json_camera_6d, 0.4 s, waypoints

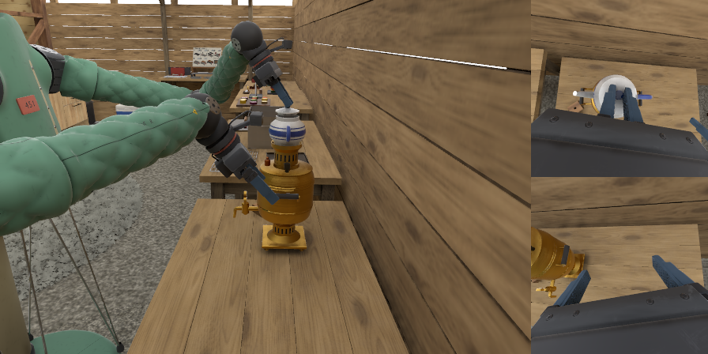R -1 21 808, 62 67 42, 23 35 -91, 110. L 65 -216 1071, 56 81 20, -17 34 -92, 14. Base. Camera 628, 1 -94 -35
{"right": {"position": [-0.001, 0.021, 0.808], "rotation": [0.751, -0.657, -0.058, 0.234, 0.348, -0.908], "gripper": 0.110}, "left": {"position": [0.065, -0.216, 1.071], "rotation": [0.813, -0.482, -0.326, -0.167, 0.343, -0.925], "gripper": 0.014}, "base": [0.000, 0.000, 0.000]}

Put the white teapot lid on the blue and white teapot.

{"right": {"position": [-0.001, 0.021, 0.808], "rotation": [0.751, -0.657, -0.058, 0.234, 0.347, -0.908], "gripper": 0.110}, "left": {"position": [0.065, -0.206, 1.073], "rotation": [0.813, -0.482, -0.326, -0.167, 0.343, -0.924], "gripper": 0.000}, "base": [0.000, 0.000, 0.000]}
